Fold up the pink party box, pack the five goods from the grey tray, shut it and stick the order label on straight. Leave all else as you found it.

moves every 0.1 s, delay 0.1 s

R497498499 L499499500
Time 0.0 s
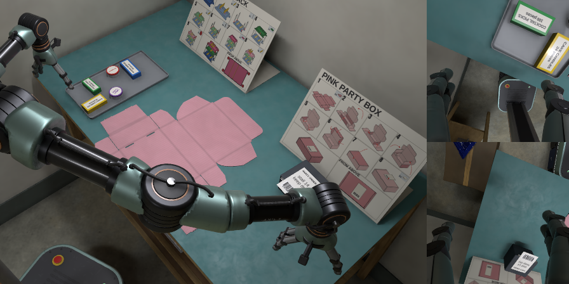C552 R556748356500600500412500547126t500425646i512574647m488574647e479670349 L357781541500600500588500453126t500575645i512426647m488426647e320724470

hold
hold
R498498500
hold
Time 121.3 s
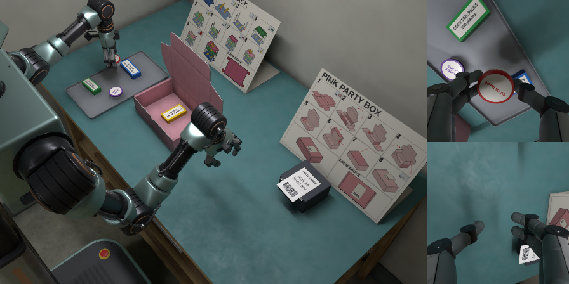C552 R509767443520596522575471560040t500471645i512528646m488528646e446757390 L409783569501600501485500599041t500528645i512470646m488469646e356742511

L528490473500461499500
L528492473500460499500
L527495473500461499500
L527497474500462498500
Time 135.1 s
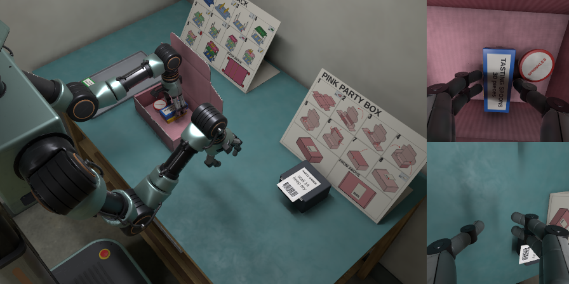C552 R510767443519596522575471560040t500471645i512528646m488528646e446757390 L465798522501600498440502580046t500532645i512469646m488469647e398744477

L494460500502498495500
L487455503502495496500t500502500
L468466512502486496500
L449485520501477496500
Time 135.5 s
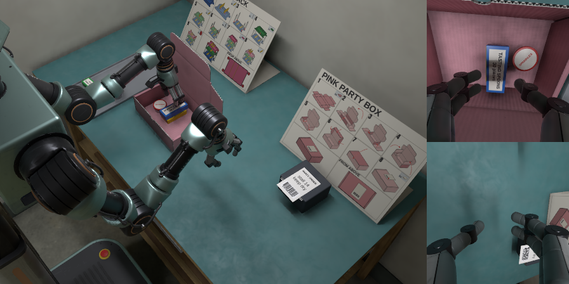C552 R510767443519596522575471560040t500471645i512528646m488528646e446757390 L462782523508600502436504576049t500534645i512467646m488467647e394748476

L436497525499472496500
L431499527496471496500
L434500527493472497500
L436500526491471499500
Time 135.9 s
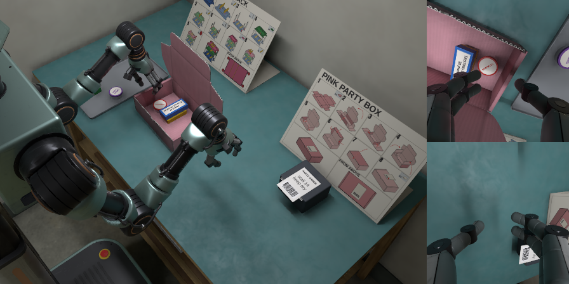C552 R510767443519596522575471560040t500471645i512528646m488528646e447757390 L440780532513599504414509550050t500534645i512467646m488467647e376754483

L438502525488469500500
L441504524485467501500
L443506524482463501500
L443507523482460500500
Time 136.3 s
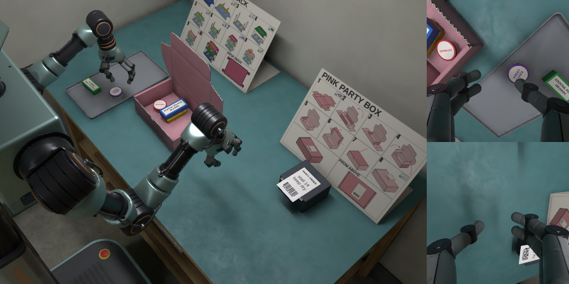C552 R509767443519596522575471560040t500471645i512528646m488528646e447757390 L411782544513599492401514500050t500534645i512467646m488467647e339746505

L444508522483458499500
L448507519484460499500
L458505515487467500500
L469504511491475501500
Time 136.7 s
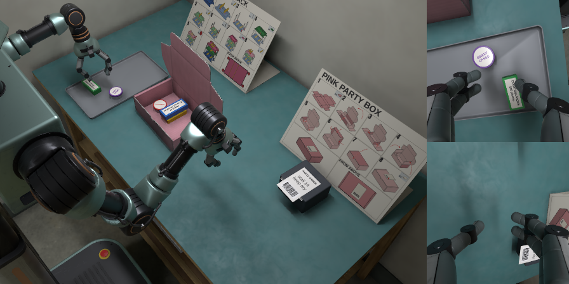C552 R509767443519596522575471560040t500471645i512528646m488528646e447757390 L392785552521596480414509450050t500534645i512467646m488467647e319732511

L485502505495487501500
hold
hold
hold
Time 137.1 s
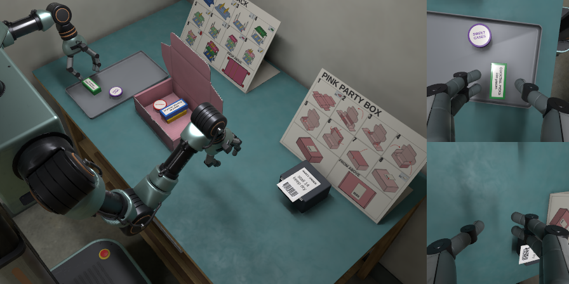C552 R510767443519596522575471560040t500471645i512528646m488528646e447757390 L384786556525594477428502430050t500534645i512467646m488467647e312724513

hold
hold
L499498498
L500498497
hold
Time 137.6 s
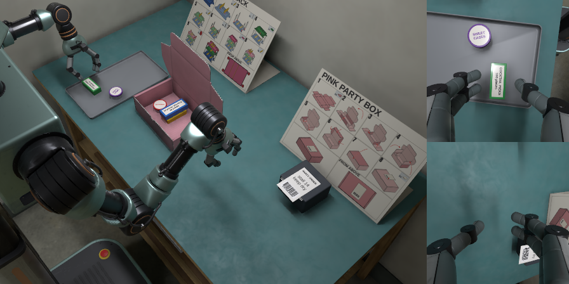C552 R509767443520596522575471560040t500471645i512528646m488528646e447757390 L384786555525594477428502431050t500534645i512467646m488467647e312724513

hold
hold
L498508500
L496518501499500501500
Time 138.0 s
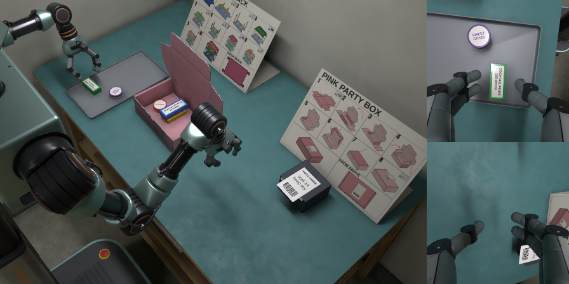C552 R509767443520596522575471560040t500471645i512528646m488528646e447757390 L383787555525594477428502431050t500534645i512467646m488467647e312725513

L496526501
L496530501499500501500
L498530500500500501500
L499526499
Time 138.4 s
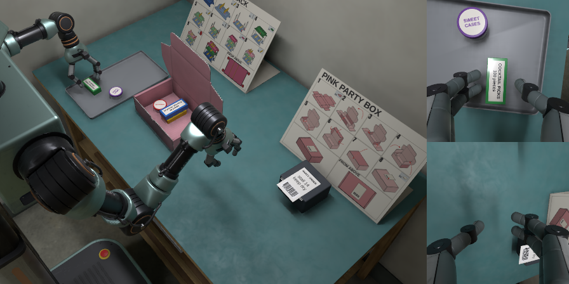C552 R509767443520596522575471560040t500471645i512528646m488528646e447757390 L382800556524594475428500431050t500534645i512467646m488467647e318733510

L500514499
L499504499
hold
Lt500496500i500504500m500503501
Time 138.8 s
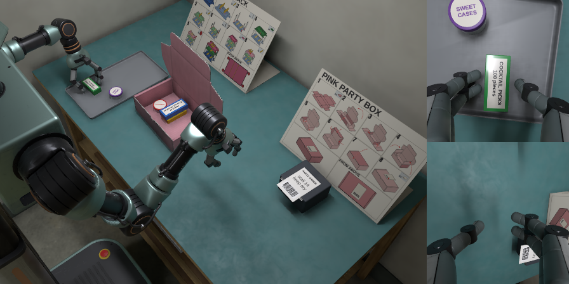C552 R509767443520596522575471560040t500471645i512528646m488528646e447757390 L382803556524594476428501431049t500534645i512467646m488468646e319735509

L499502499t500495500i500505500m500504501
Lt500495500i500505500
Lt500495500i500505500m500504501
Lt500495500i500505500m500504501
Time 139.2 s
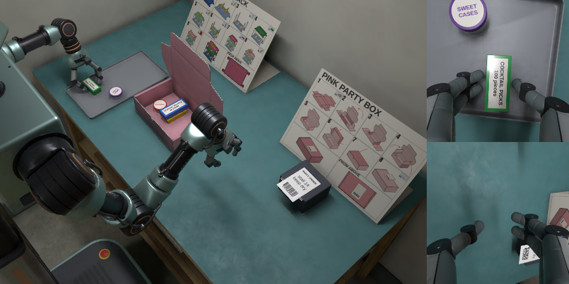C552 R510767443519596522575471560040t500471645i512528646m488528646e447757390 L383803556524594476428501431041t500529645i512472646m488470646e320735509

Lt500495500i500505500
Lt500495500i500505500m500505500
Lt500500499i500500501
Lt500501500i500499500
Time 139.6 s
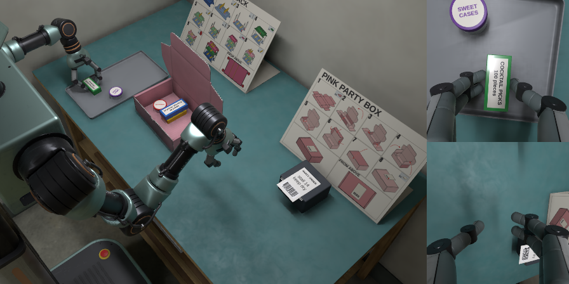C552 R510767443519596522575471560040t500471645i512528646m488528646e447757390 L383803557524594477428501431035t500525646i512476647m488470646e320735509

Lt500499500i500501499m500500501
Lt500494499i500505499m500503500
Lt500490497i500508498m500506499
Lt500488496i500510497m500509498
Lt500490497i500511497
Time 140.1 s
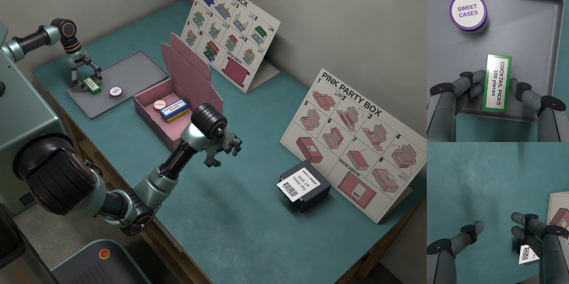C552 R509767443519596522575471560040t500471645i512528646m488528646e447757390 L382803557524594477428501431032t500522645i512475647m488472646e319735509

hold
Li500511497m500506500
hold
L498499498
L498490498
L499477497
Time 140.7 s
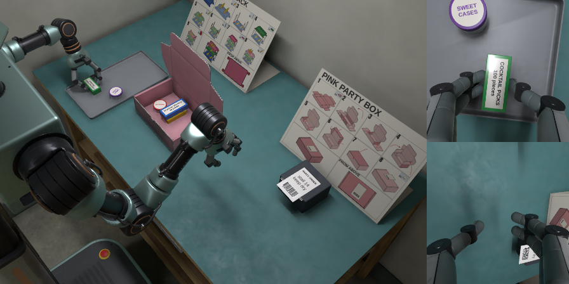C552 R509767443519596522575471560040t500471645i512528646m488528646e447757390 L382803556524594476428501431030t500522645i512476647m488474646e319734509

L504461496t500493498i500510497m500503499
L512454492500501500500t500494499i500509498m500502500
L527463484500502500500
L542475476500502500500t500494498i500508498
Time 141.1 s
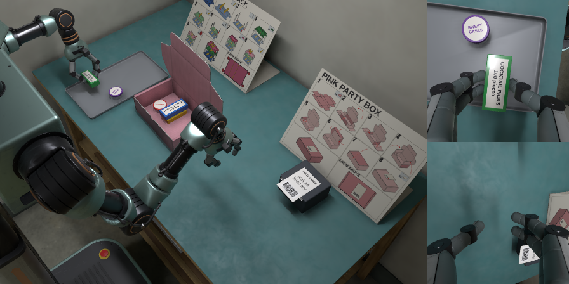C552 R509767443520596522575471560040t500471645i512528646m488528646e447757390 L384790555524594476428500431031t500523645i512476647m488474646e315728512

L553484470499503500500t500492497i500509498m500503499
L556487469500503500500t500493498i500508498m500502499
L559490467500503499500
L560492466t500494498
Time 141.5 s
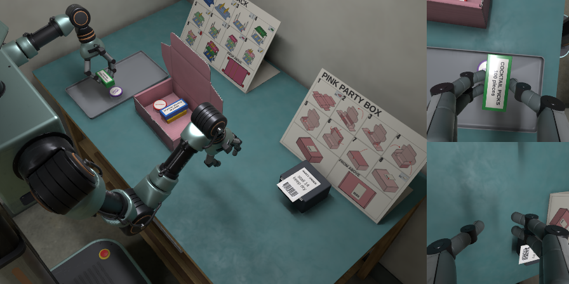C552 R510767443520596522575471560040t500471645i512528646m488528646e447757390 L407782543523594475425500434031t500523645i512476647m488474646e336744507

L559496466500502499500
L559498467501502500500
L560500467501502500500
L558500467
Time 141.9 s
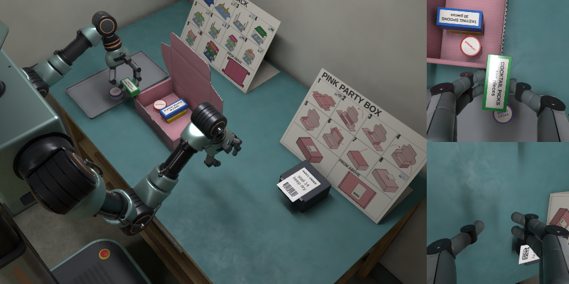C552 R509767443520596522575471560040t500471645i512528646m488528646e446757390 L432781529522594474423501436031t500523645i512476647m488474646e364752494

L557500467500501500500
L559500467500502500500
L558500468t500492497i500509497m500504499
L557500468500502500500t500491497i500510497
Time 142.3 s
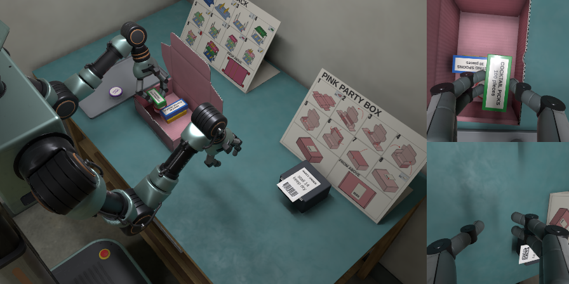C552 R510767443520596522575471560040t500471645i512528646m488528646e446757390 L453781518522594474422500438031t500523645i512476647m488474646e383751485

L547499473t500490497i500511497m500505499
L533499481500501500500
L517499490
Lt500494498i500508498m500502500
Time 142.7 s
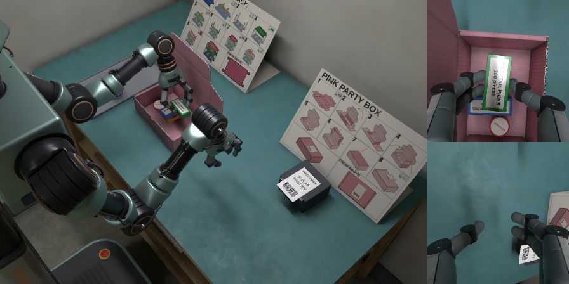C552 R510767443519596522575471560040t500471645i512528646m488528646e446757390 L473781506520594473420500439030t500523645i512476647m488474646e398745477

hold
L498499500
hold
hold
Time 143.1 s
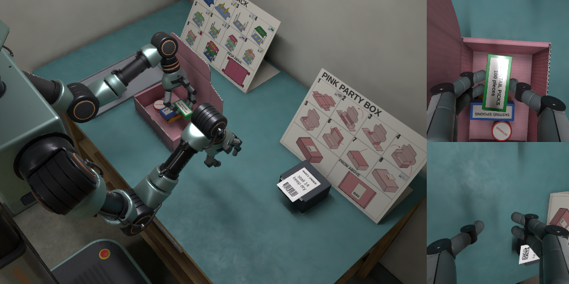C552 R510767443519596522575471560040t500471645i512528646m488528646e446757390 L475781506521594473420500439031t500523645i512476647m488474646e400744476

L499499500
L499500501
hold
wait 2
L499510499
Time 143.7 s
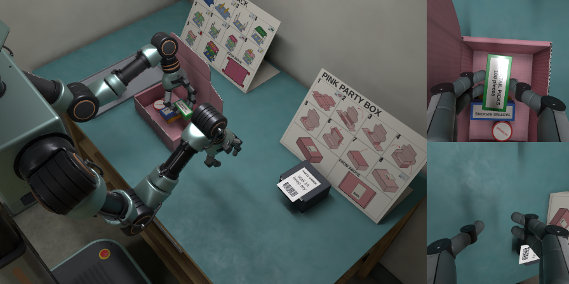C552 R510767443519596522575471560040t500471645i512528646m488528646e446757390 L475782506521594473420500439031t500523645i512476647m488474646e399744477

L499523499
L498537499
L498543499500501500500
L498540499
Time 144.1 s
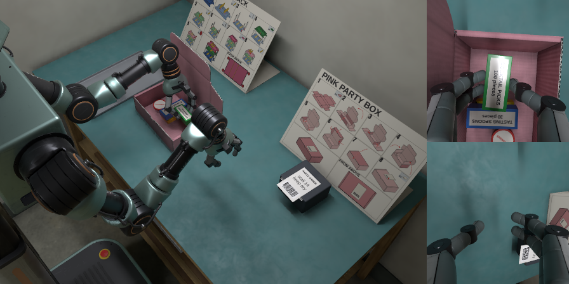C552 R510767443519596522575471560040t500471645i512528646m488528646e446757390 L475790506520594473420500439031t500523645i512476647m488474646e398745476

L499530500t500494498i500507498
L499515500t500498500i500502500m500501500
L499504500t500501500i500499500m500499500
Lt500502500i500498500m500497501
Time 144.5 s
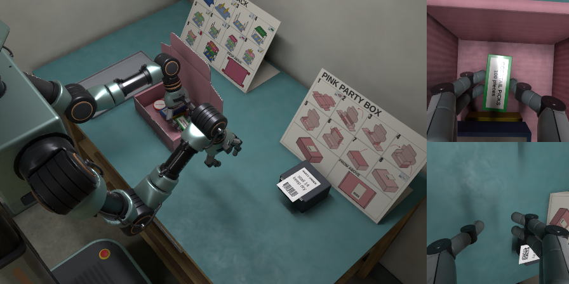C552 R510767443519596522575471560040t500471645i512528646m488528646e446757390 L475803506520594473420500440032t500524645i512476647m488474646e397746477

Lt500503500i500496500m500495501
Lt500503500i500496500m500494501
hold
Lm500492501
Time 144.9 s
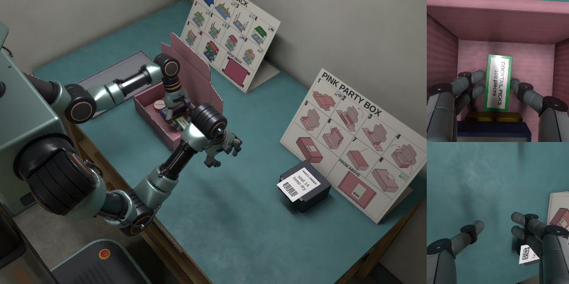C552 R510767443519596522575471560040t500471645i512528646m488528646e447757390 L475803506520594473420500440038t500528645i512471647m488474645e397746477

Lm500491501
Lm500490502
L499498500
L499488500m500491502
L499474500500500500500m500492501
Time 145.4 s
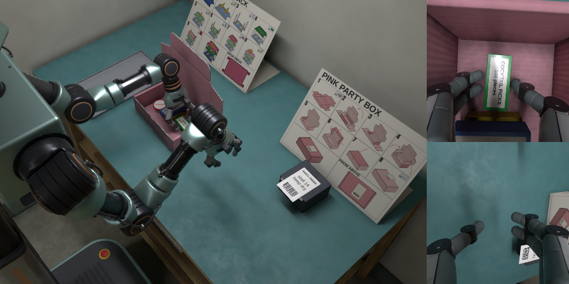C552 R510767443519596522575471560040t500471645i512528646m488528646e447757390 L474802506520594473420500440042t500528645i512471647m488466647e397746477

L499455500t500502500i500499500m500501500
L495445501t500506500i500495500m500502500
L481453509501499499500t500513500i500488500m500495500
L464471520t500512500
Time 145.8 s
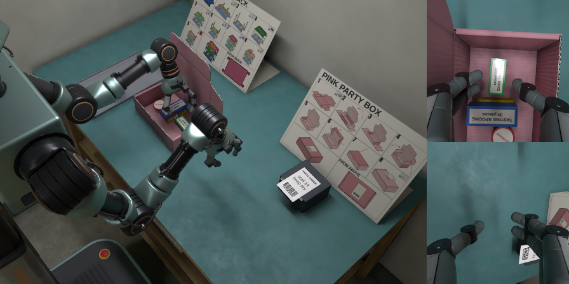C552 R510767443519596522575471560040t500471645i512528646m488528646e446757390 L472783508521594474420501440051t500534645i512466647m488464647e397746477

L448489530
L440496536
L436500537500500500500
L435500538
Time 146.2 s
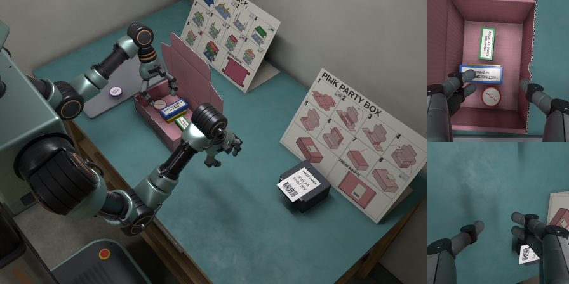C552 R510767443519596522575471560040t500471645i512528646m488528646e447757390 L449780522522594475421502439065t500542645i512459647m488459647e379751488

L435500537
L436500538499500500500
L438503537
L441508535499500501500
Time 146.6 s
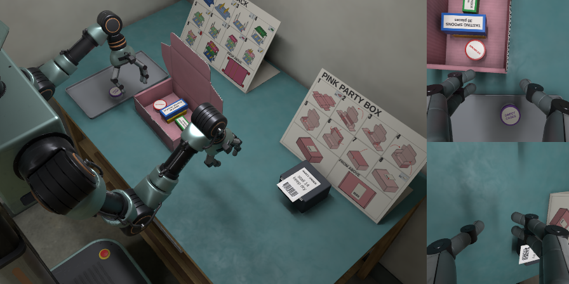C552 R509767443519596522575471560040t500471645i512528646m488528646e447757390 L423781538522594474421502439066t500542645i512459647m488459647e352748503

L453512527
L470514517
L486509507
hold
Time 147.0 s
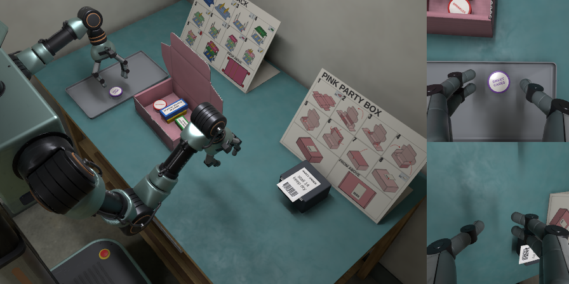C552 R509767443520596522575471560040t500471645i512528646m488528646e447757390 L409786546521594473421501439066t500542645i512459647m488459647e340744507

hold
hold
hold
L499499499
L499504499
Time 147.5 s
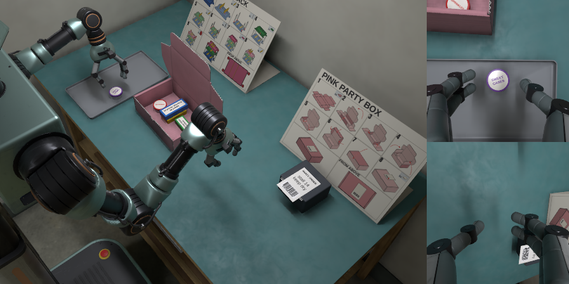C552 R509767443520596522575471560040t500471645i512528646m488528646e447757390 L409786546521594474421501439066t500542645i512459647m488459647e339743508

L497512500
L497522501
L496529501
L497530500500500501500
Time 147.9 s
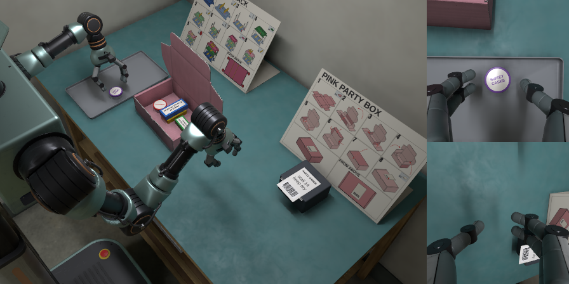C552 R509767443519596522575471560040t500471645i512528646m488528646e447757390 L408795547521594473421501439066t500542645i512459647m488459647e340745506

L498528499
L500520499
L500509499
L499503498500500500500
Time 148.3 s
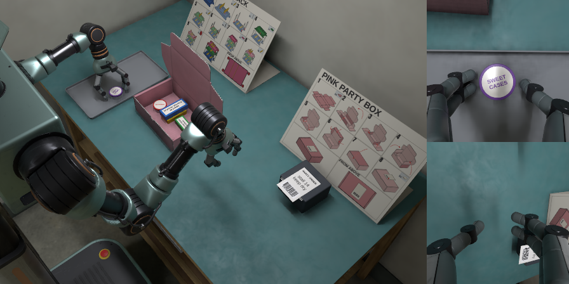C552 R509767443520596522575471560040t500471645i512528646m488528646e447757390 L407803547521594474421501439065t500542645i512459647m488460646e342747504

Lt500495500i500505500m500505500
hold
Lt500495500i500505500
Lt500495500i500505500
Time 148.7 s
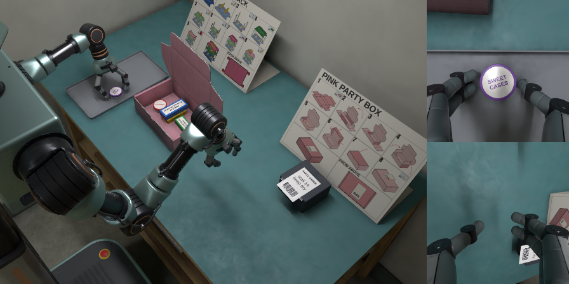C552 R510767443519596522575471560040t500471645i512528646m488528646e447757390 L408803547522594474421501439058t500537645i512463647m488461646e341747503

L498502498t500495500i500505500m500505501
Lt500495500i500505500m500500501
Lt500495500i500505500
Lt500495500i500505500
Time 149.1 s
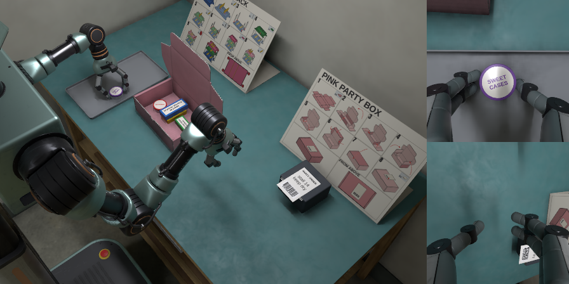C552 R509767443520596522575471560040t500471645i512528646m488528646e447757390 L408803547522594474421502439051t500533646i512468647m488461646e341747504

Lt500498499i500503499m500503500
Lt500494499i500506499m500507500
Lt500490497i500509497m500510499
Li500509498
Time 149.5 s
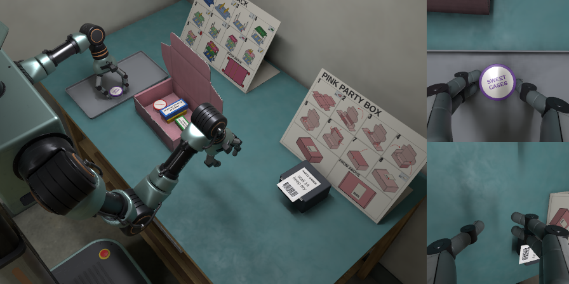C552 R510767443519596522575471560040t500471645i512528646m488528646e447757390 L408803547522594474420502439049t500531645i512468647m488461646e341747503

Lt500490498i500512498m500510500
Li500514497m500506500
Lt500491498
Lt500490498i500515497
hold
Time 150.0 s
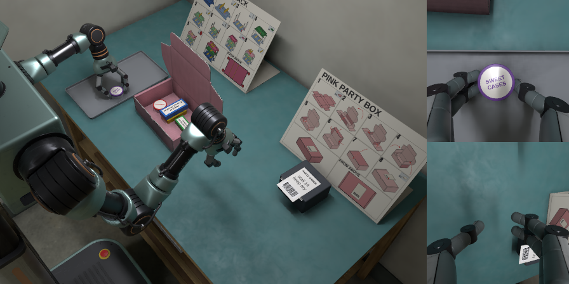C552 R510767443519596522575471560040t500471645i512528646m488528646e447757390 L408803547521594474420501439044t500528645i512467647m488468645e342747504

L498495498
L498484498
L501467498t500491498m500504500
L506452495
L515451489
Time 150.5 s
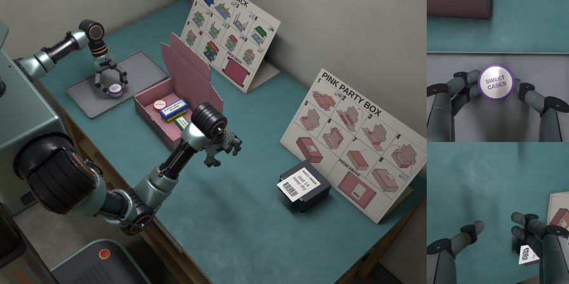C552 R509767443519596522575471560040t500471645i512528646m488528646e447757390 L408795547521594473421500439042t500528645i512467647m488470645e340745506

L528461481500500499500
L542477473
L555489466
L561495462
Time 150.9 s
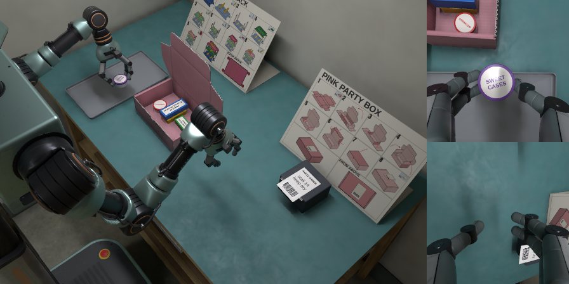C552 R509767443520596522575471560040t500471645i512528646m488528646e447757390 L421781539522594473421501439042t500529645i512468647m488471645e354749502

L561498462501500500500
L558499464
L558500463
L557500464
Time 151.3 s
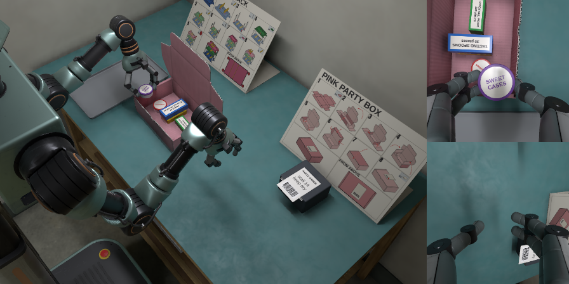C552 R510767443520596522575471560040t500471645i512528646m488528646e446757390 L443781525521594474421501439042t500529645i512468647m488471645e373752492

L557501464500501500500
L550500468
L541499474
L524499485500500500500
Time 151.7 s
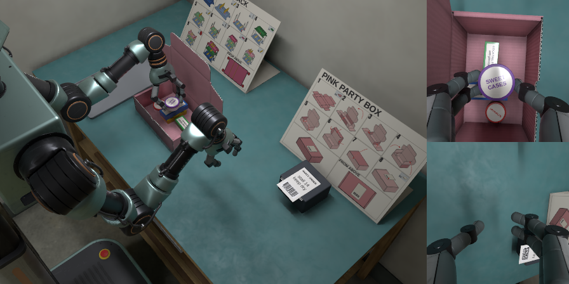C552 R510767443519596522575471560040t500471645i512528646m488528646e446757390 L467781511520594473420500440042t500529645i512468647m488471645e394747479

L510499493
hold
hold
hold
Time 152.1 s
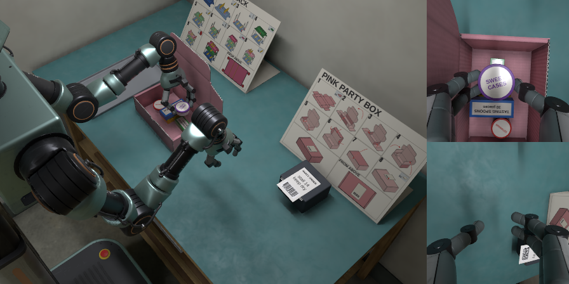C552 R510767443519596522575471560040t500471645i512528646m488528646e446757390 L473781507520594473420500440042t500529645i512468647m488471645e399745477

L499509499
R499499499501500499500 L499519499
L498528500
L499531500
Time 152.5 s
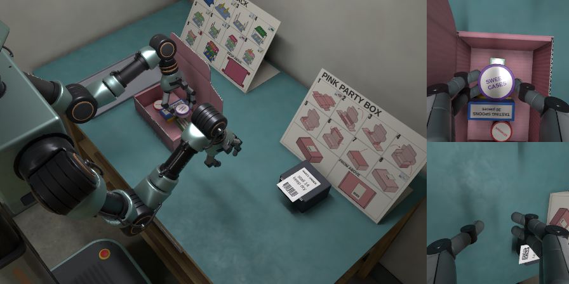C552 R510767443520595523574470560040t500471645i512528646m488528646e446757390 L473787507520594473420500440042t500529645i512468647m488471645e397746476

L499529500
L499521500t500493498i500511498m500502500
L498512500t500498500i500504500m500501500
Lt500501500i500499500m500499500
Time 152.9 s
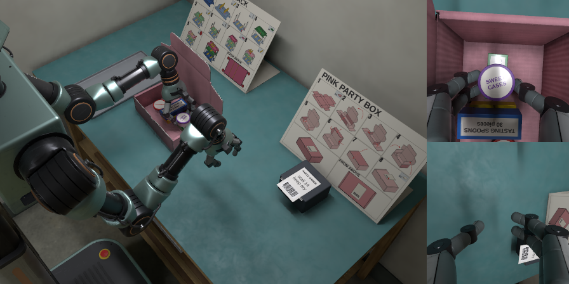C552 R510767443520595523574470560040t500471645i512528646m488528646e446757390 L473798507520594473420500440043t500529645i512468647m488471646e396746477

L499500499t500502500i500498500m500498500
Lt500503500i500497500m500496500
Lt500504500i500496500m500495500
Lt500505500i500498500m500497500
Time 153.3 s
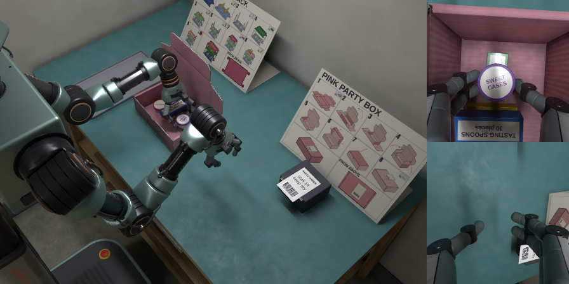C552 R510767443520595523574470560040t500471645i512528646m488528646e446757390 L473798507520594473420500440048t500532645i512465647m488468646e396747476

Li500500499m500498501
R499498501501500500500t500503500i500497500m500497500 L499496499i500501500
R497492508505500501500t500505499 L499487499500500499500
R494484517511500503500t500503500 L498476500501500498500t500496500i500504500m500504500
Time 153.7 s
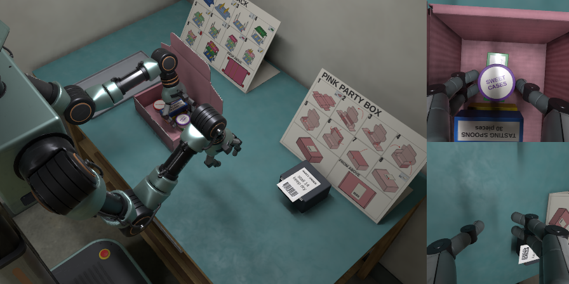C552 R509767443520595523574470560039t500471645i512527646m488527646e446757390 L473798507520594473420500440054t500536645i512464646m488465646e396747476

R490474528516497508500t500506499i500496499m500496499 L494463503503502497500t500495500i500505500m500505500
R488467537518495513500t500512497i500490498m500490498 L487456509506506497500t500495500i500505500m500505500
R488464541517493518500t500499501i500500501m500500501 L473461520510515495500t500496500i500505500m500504500
R488464543517492520500i500503501 L459470530515524493500i500502500m500502500
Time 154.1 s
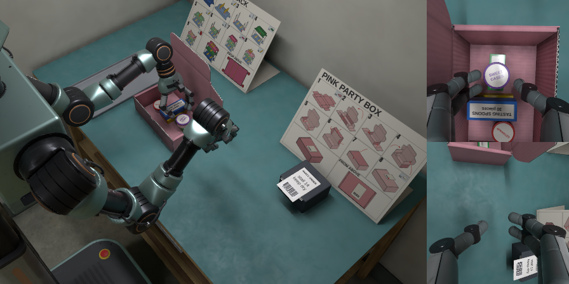C552 R505756457506589545576467556021t500481644i512520645m488520645e455753393 L470783509523595478417508445045t500531645i512469647m488470646e393748476

R490468542515493520500t500493502 L450476535517529493500t500493499i500505499m500505499
R492475541513495518500m500502500 L449477536518529493500t500498500i500502500m500501500
R500490540509500514500 L449476537517529494500t500501500
R508506538504505510500 L451478535516528495500
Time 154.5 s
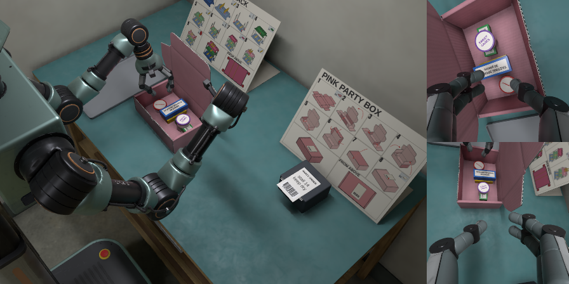C552 R502744475479577560579477557032t500475646i512524647m488524647e464745399 L450772524528596492405527486037t500527645i512473646m488473646e377753486

R511513532501507507500 L459481529513524496500
R509512522500506504500 L472484523508515497500t500497500i500503500m500503500
R506507510500504502500 L486476526500495498500m500502500
R503503502 L496464533493475498500m500503500
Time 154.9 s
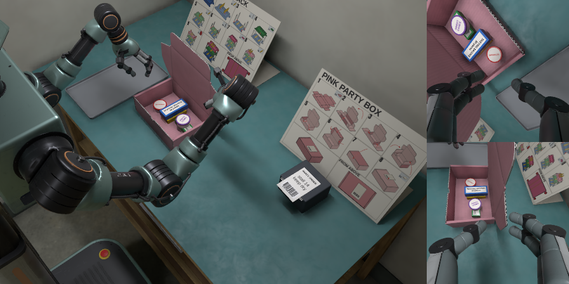C552 R505749486477574563585484550033t500475646i512525647m488524647e465742403 L436766536531595498406531517039t500528645i512473647m488473646e363751497

L502458537489464497500t500497500i500503500m500502500
L503460536488464497500t500493499i500506499m500505499
R499499499 L506464534488466497500t500501500i500501500m500501500
L512472527489471498500t500502500i500498500m500499500
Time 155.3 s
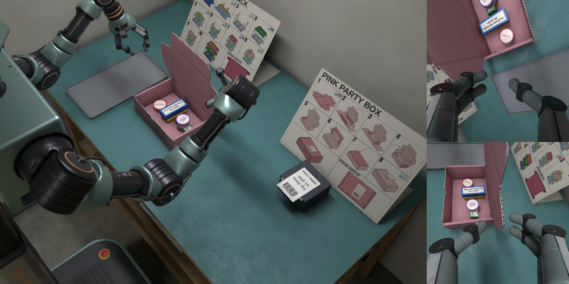C552 R506750487477574563586484549033t500475646i512525647m488524647e465742404 L436750550535594500410534473030t500523645i512477646m488476646e363741511

L526487514491478499500
L537500503493485501500
L537507497495492502500
L528506495497496502500
